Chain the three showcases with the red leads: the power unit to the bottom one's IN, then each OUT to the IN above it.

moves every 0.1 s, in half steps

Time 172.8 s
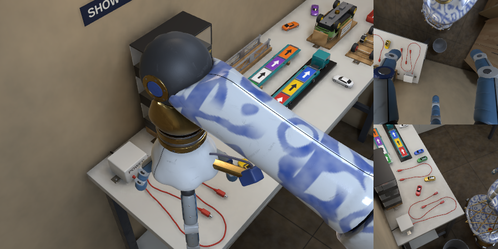C547 R496626327499600500418500442142t500418647i571541647m429541647e558598286

hold
B503496500
B509486500
B518474500
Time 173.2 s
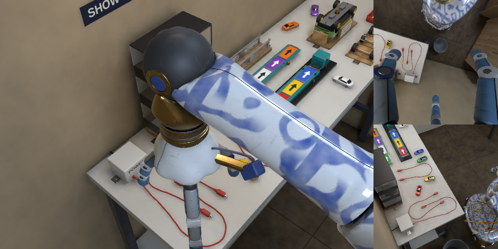C547 R498626331499600501418500442142t500418647i571541647m429541647e559598289

B525463500
B530457500
B531456500
B529459500
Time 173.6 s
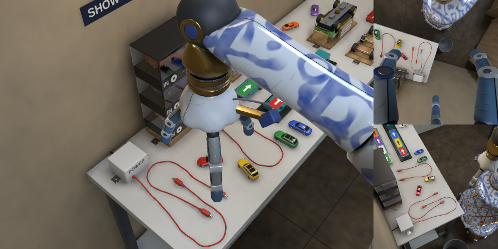C547 R506626353499600500418500442142t500418647i571541647m429541647e567598309

B523465500
B516476500
B508489500
hold
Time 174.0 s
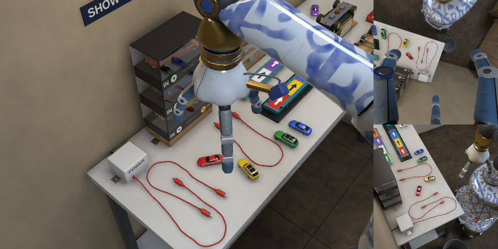C547 R509626363499600500418499442142t500418647i571541647m429541647e571598322

hold
hold
hold
hold
hold
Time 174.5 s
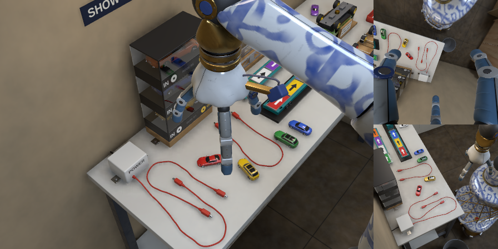C547 R509626363499600500418500442142t500418647i571541647m429541647e571598322

hold
R494508500496504501500
R483526500488514502500
R470544500480524503500
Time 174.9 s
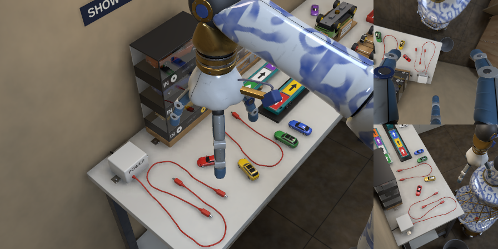C547 R506630362498600494414495449142t500418647i571541647m429541647e570598323

R457562498473536501500
R447580493464550500500
R438596487457564498500e465506527
R431606484451580492500e455508524
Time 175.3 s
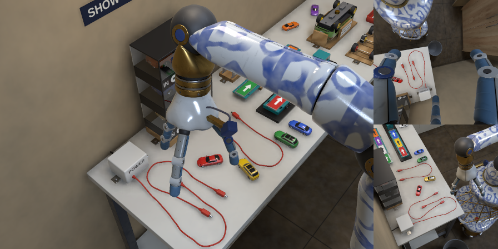C547 R494649359492594467401489491142t500418647i571541647m429541647e564599329

R425612479446594485500e446512521
R425618484445608475500e440516517
R428622489444620467500e435520508
R436624503444630460500e432522498
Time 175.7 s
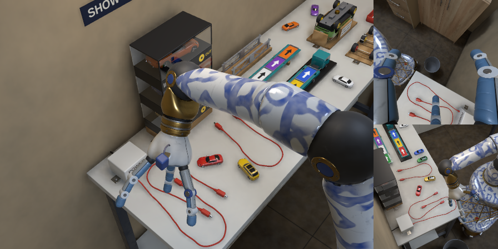C547 R477675355472579445430523568142t500418647i571541647m429541647e550603332

R446622521446638455500e430524488
R462618543450642454500e433526477
R484610563455646456500e437528465
R505594583462646464500e443526452
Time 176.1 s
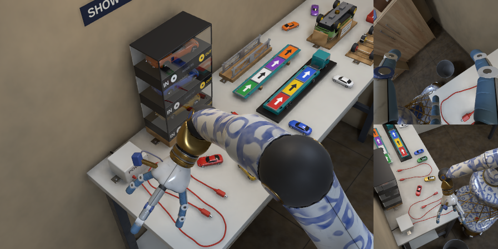C547 R470700367445575463533560572142t500418647i571541647m429541647e534609328

R528572594469644473500e449526446
R547548598475636483500e458526440
R559524596483626495500e466526438
R566504587489614504500e472524438
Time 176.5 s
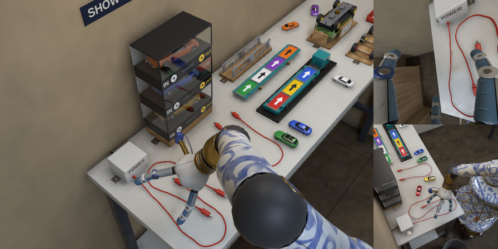C547 R480709390438578511578563498142t500418647i571541647m429541647e524615316

R565490573493598511500e478522442
R560482557498580513500e485520450
R550478542501560515500e490516459
R534482526502540512500e492512471
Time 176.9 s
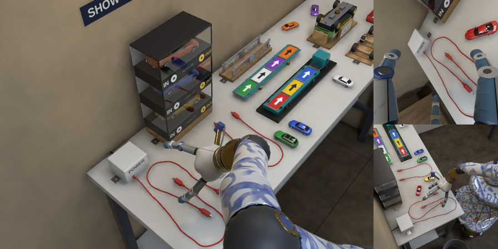C547 R492705402444572541558570458142t500418647i571541647m429541647e521619307

R518490515502522506500e496508482
Re497504492
hold
hold
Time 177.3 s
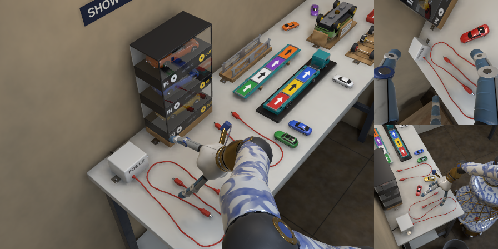C547 R494704403445571545554571455142t500418647i571541647m429541647e520620305

R499518503t500501500i499500500m501500500
R496538506t500507500i494497500m506497500
R492544507t500512500i490494500m510494500
R491544505t500511500i490494500m510494500
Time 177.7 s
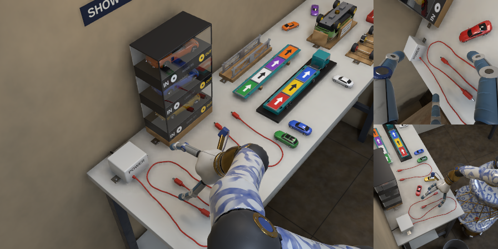C547 R492712404445571545554571455130t500427647i563537647m437537647e515624308

R492544507t500509500i491494500m509495500e464536517
R492544507t500506500i491495500m509495500e464540517
R492542507t500505500i491495500m509495500
R494536506t500505500i491495500m509495500
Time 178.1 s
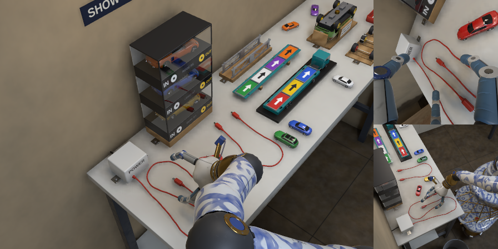C547 R490722406446571545555571455108t500436647i553530647m447531647e508632312

R497520503t500506500i491495500m509494500
Rt500508500i491494500m509494500
Rt500508500i490494500m510494500
R500500500t500508500i490494500m510494500
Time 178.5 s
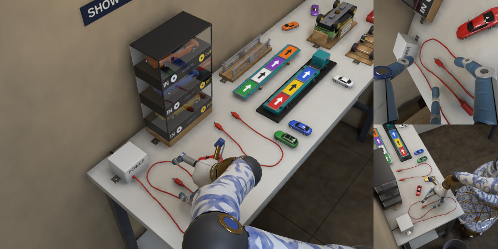C547 R490723406445571545555571455085t500444647i542524647m458524647e506634313

Rt500508500i490494500m510494500
Rt500508500i489494500m511494500
Rt500508500i489494500m511494500
Rt500511500i489494500m511494500
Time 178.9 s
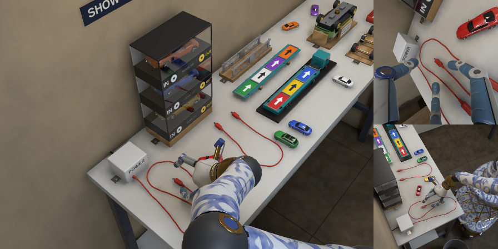C547 R490724406445571545555571455060t500454647i530517647m470517647e506634313

Rt500512500i489494500m511494500
Rt500513499i490494499m510494499
Rt500513499i494497499m506497499
Rt500513500i496498500m504498500
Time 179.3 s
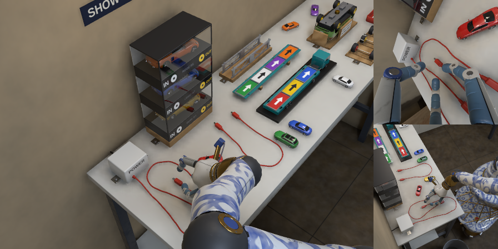C547 R490724406445571545555571455034t500470646i520511646m480511647e506634313

Rt500512500i498499500m502499500
Rt500502499i494497498m506497498
Rt500499500i499499500m501499500
R492508507t500503499i497498499m503498499
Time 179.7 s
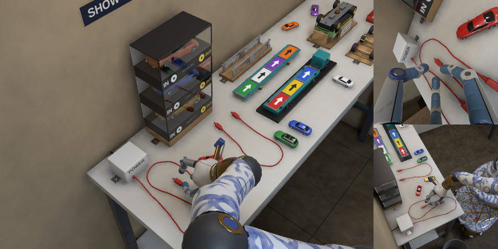C547 R490724406445571545555571455026t500475646i516510646m484509646e506634313

R479524518t500511497i492495496m509495496
R476530523t500517494i484490491m517490491
R481526517t500499501i503502501m497502501
R487522511t500494503e483528506
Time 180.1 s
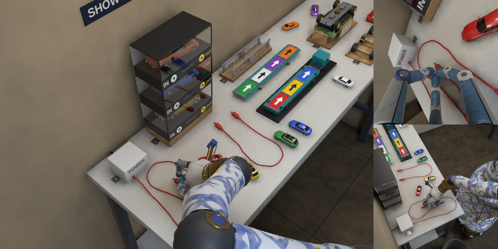C547 R485730410445571545555571455008t500485644i510505643m491505643e502639317

R492520507502502499500m489507505e486526503
R494518506e489520504
R496518506m499501501
R497514503t500505500i497498500m503498500
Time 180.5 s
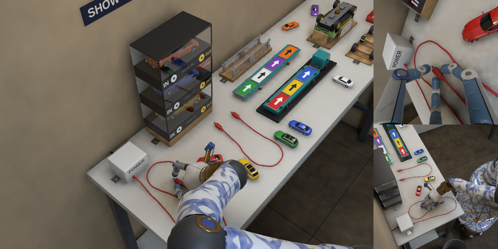C547 R484734412446571546554571455024t500480646i517510646m483510646e500644318

R498508501t500505500m504498500
R500504500t500505500m504498500
Rt500505500i497499501m504499501
R500502500i497499501m504499501
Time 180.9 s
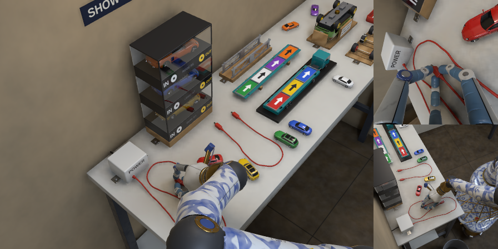C547 R484735412446571546554571455013t500486646i514507646m487506647e499645318

Rt500501500i500501500m501501500
R500498500t500503498i494498497m506498497
R500494500t500508495i488495493m513495492
R500488500t500513492i481491488m519491487
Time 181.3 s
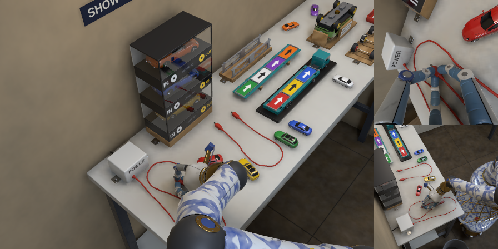C547 R484734412446571546554571455007t500492644i513505645m489504645e499644318

R500486500t500512493i481491488m519491487
R500482500t500508496i480492488m519492488
R500476500m519492488
R500472500
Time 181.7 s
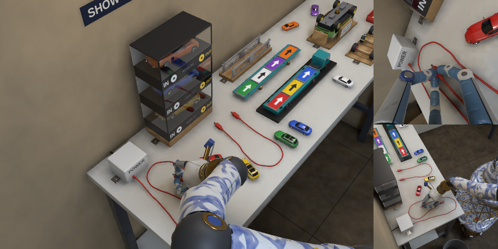C547 R484729412446571546554571455004t500494643i512504645m489504645e501641317

R500474500i480493488e511484494
R500482500
Rm520493488
hold
Rt500506496i480494488
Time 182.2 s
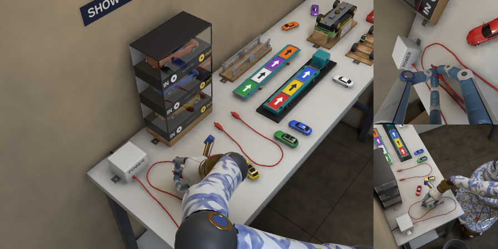C547 R484726412446571546554571455004t500494643i512504645m489504645e503638316

hold
R504484505i479494488
R510460509t500506497
R521442523501498502500e527462512
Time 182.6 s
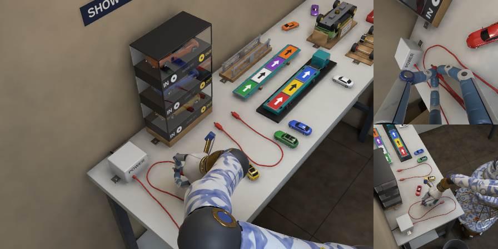C547 R485722413446571546554571455004t500494642i512504645m489504645e505634316

R531432540m521494488e528462526
R544448559503498503500e521474550
R557476571m521494487e507496576
R558510575503500503500i479494487e497518590
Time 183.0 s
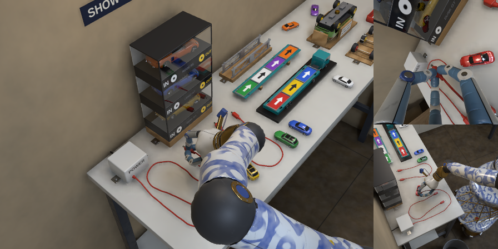C547 R494712425444569546554572457004t500494643i512504645m489504645e509629327

R551538567503500503500e490538592
R532546557503500503500t500505497e489544578
R508540546e492540558
R488528538i478495487e491534535
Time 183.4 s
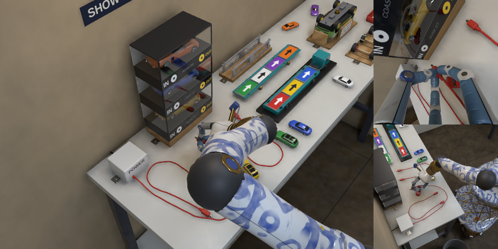C547 R501721438443567547552574458004t500494643i512505645m489504645e507638344

R474516534e490528520
R466512531502500499500m522494487
R470508529
R479504518
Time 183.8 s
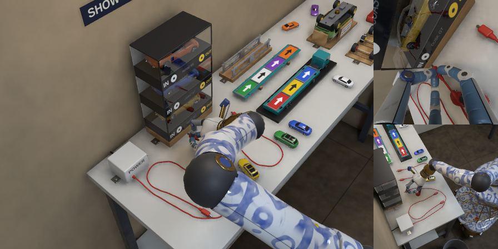C547 R494724445443567547553574459004t500494642i512505645m489504645e506643348

R490502508
R498500501t500504498
Rm522494486
hold
Rm523495486
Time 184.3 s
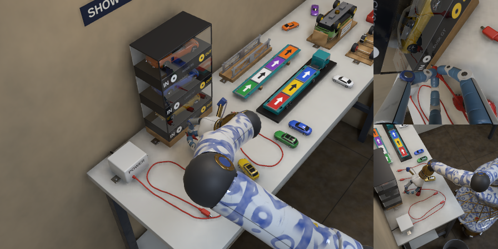C547 R493724446443567547553574459004t500494643i512505645m489504645e506643349

Ri477495486
R499500503
R492500507
R485502512500498500500i478495487
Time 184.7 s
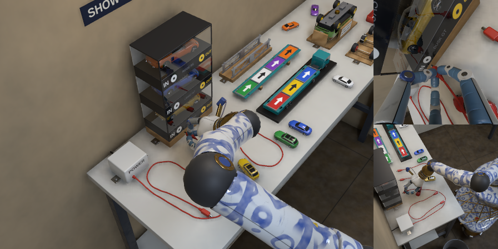C547 R492724447443567547553574459004t500494643i512505645m489504645e506644349

R485502512t500503498
R489502510
R492500507
R491500505t500503499
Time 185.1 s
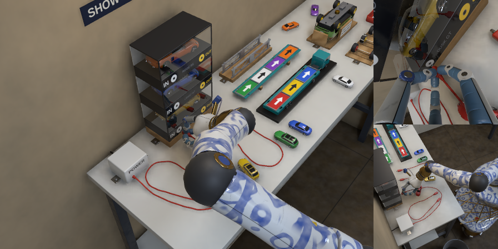C547 R489725449442567547553574459005t500494642i512505645m489504645e506645350

R491500505i477495486
R494500506e496510501
R494500506
R490502508m523495486
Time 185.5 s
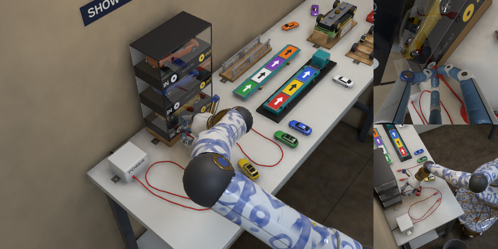C547 R488725450442567547553574459004t500494643i512505645m489505645e505646351

R487502511500498500500i478495487
R487504511t500502499
R490504508500500500500
hold
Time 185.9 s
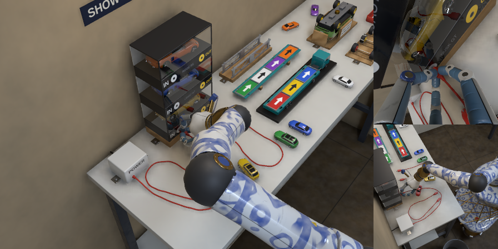C547 R487725451442567546553574459005t500495642i512507645m489507645e505647351

Rt500500501i477494486
hold
Ri484494491m516494491
R496500506t500500499i495498498m505498498
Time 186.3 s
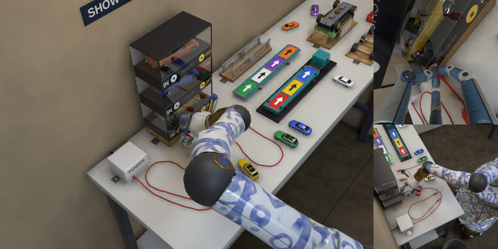C547 R487725451442567546553574459005t500496642i512507645m489507645e505646351

R499498503t500499500i501500500m499500500
R501498502t500498500m499501500
R502500499501500502500t500497500i501501500m499501500
R508500493505504509500t500497500i502501500m499501500
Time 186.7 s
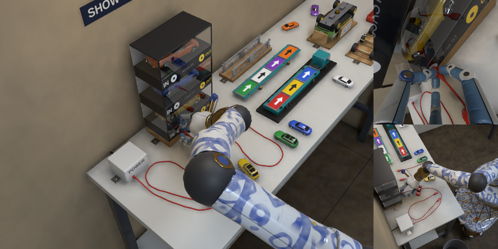C547 R487724451441566547552575460010t500493642i514508645m486508646e505646351

R516502484512506517500t500497500i502502500m498501499
R519502481515506520500i502501500m499501499e490508491
R518502483512506517500t500495501m499501500e489514491
R509500490508504510500t500493503i501500501m498501501e494508496
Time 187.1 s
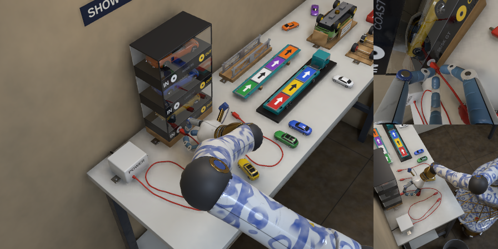C547 R491725447436553555540585465015t500489643i516509645m485509645e504647349

R503500497t500492503
Rt500493503m498501501
hold
hold
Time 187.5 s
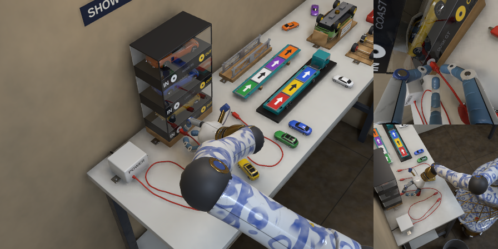C547 R491724447436552556539585465022t500481646i517509646m484510646e504648349

R498500505499500498500
R497500510t500502500i498499500m502499500
R498500507t500504500i496498500m504498500
hold
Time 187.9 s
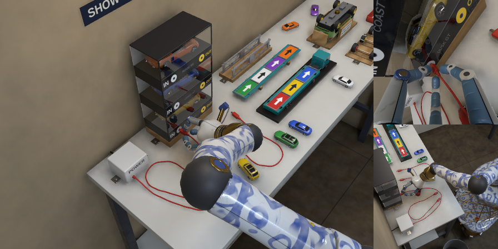C547 R490725448436553556540585465017t500484646i515508646m485509646e504648350

R500500500t500504500i496498500m504498500
Rt500504500i496498500m504498500
Ri496498500m504498500
Rt500504501i496498500m504497500
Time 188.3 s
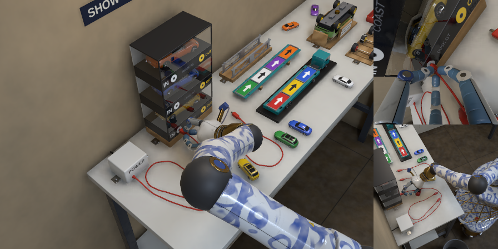C547 R490725448436553556540585465009t500488646i510506647m489507647e504648350

Rt500504501i496498500m499500500
Rt500504501i496497500
Rt500505500i500500499
Rt500502498i497498498m505498498
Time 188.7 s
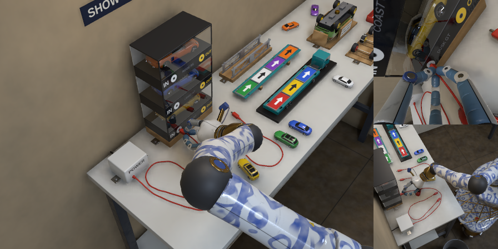C547 R490725448436553556540585465005t500493647i508505647m487507647e504648350

R496498499t500508495i489494493m514493493
R494498500t500513491i482489487m520488487
R492498503t500506496i489494493m512493493
R490498508t500501500i493497497m506497497
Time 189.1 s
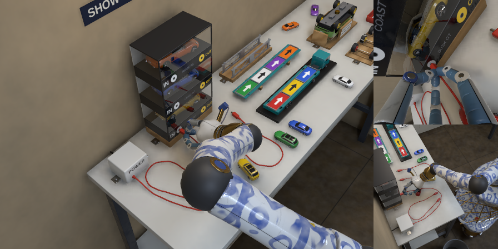C547 R490724448437553556540585465000t500497644i508504646m491505646e504648350

R487498511t500499500
R484498514m506496497
R484498514t500501500
R484498514t500501500
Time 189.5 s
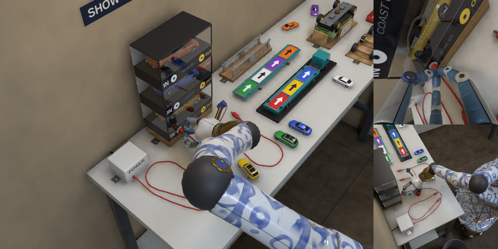C547 R489724449437554556540584464002t500496644i508507647m490508646e504647350

hold
hold
R487504511
R491504505t500498500i495494497m506495497
R496502501t500492502i502498499m500498499
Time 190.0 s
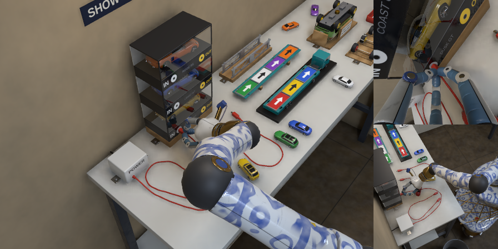C547 R489724449437554556540584464002t500495644i508507646m490507646e504647350

R498502501t500486502i508502500m494502500
R500502500t500486502i510504500m492503501
R503502497t500490501i510504501m492504501
R506496494i505503501m496502501
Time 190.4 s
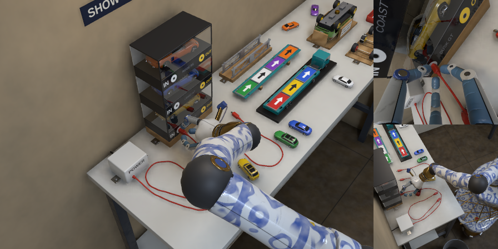C547 R489724449436553556540585465024t500480647i517510646m483510647e504647350

R516480484499502498500i502501500e500486483
R530460477497504497500
R548444479494504496500
R564440490493506492500
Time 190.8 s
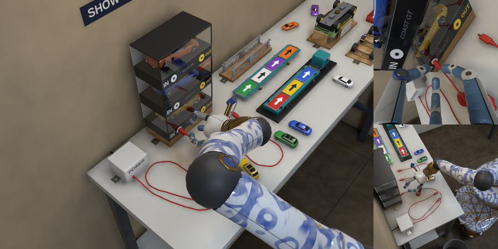C547 R498714445440556556541583462025t500479647i518511646m482510647e507639346

R579450509490510491500e530456500
R589468524488514489500e528476520
R590496534485514488500e524494538
R585520536485512488500e515510550
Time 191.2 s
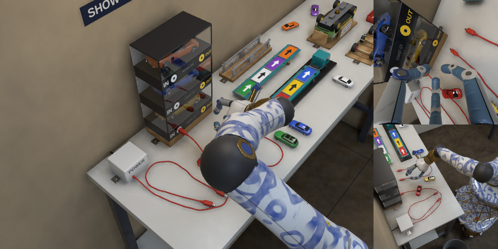C547 R517710451450566556544575450025t500479647i518511646m482510647e513633350

R554548539490510491500e503532552
R519566538494508494500e493548547
R498560530496504495500
R490542520
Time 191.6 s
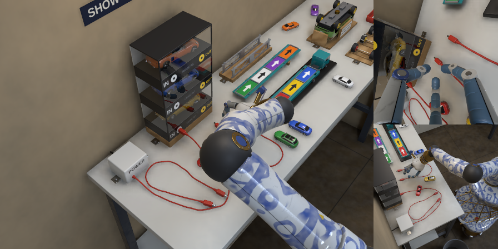C547 R521723458456571555545570445025t500479647i518511646m482510647e513641360

R493522509
hold
hold
hold
R486512515
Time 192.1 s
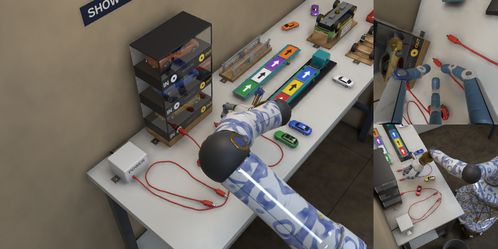C547 R521725459456571555545570445025t500479647i518511646m482510647e512643361

R476526527501502502500
R479528526
R485520518e493526511
R491518511
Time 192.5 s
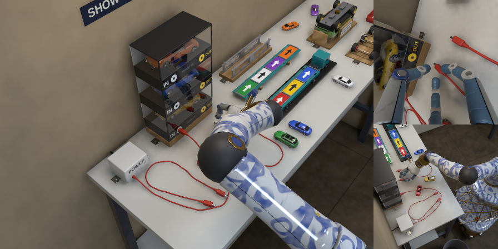C547 R516730464456571555544571445025t500479647i518511646m482510647e512649365

R494518506
R498518505
R496516506t500503500i498499500m503498500
R497512503t500505500i496498500m505497500
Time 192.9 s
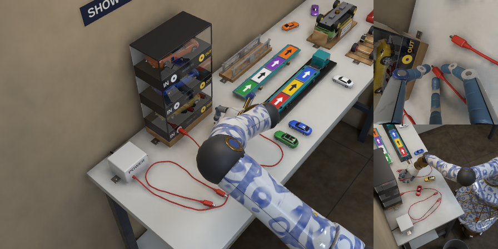C547 R515734465456570555544571445024t500480647i518510646m482510647e511652366

R500506500t500505500
R500504500t500505500i496499501m505498500
Rt500505500i496499501m504499500
Rt500502500i500501501m501501500
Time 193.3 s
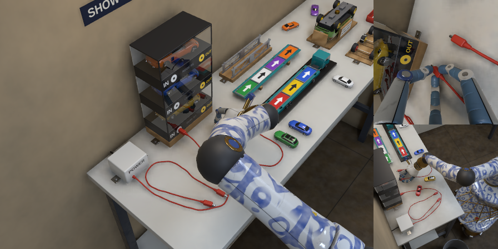C547 R515735465456570556544571445013t500486647i514506647m487506647e511652366

Rt500504498i495499497m506498497
R500498500t500508495i489495493m513494492
R500492500t500511493i484493490m517492489
R500486500t500512492i480491487m521490486
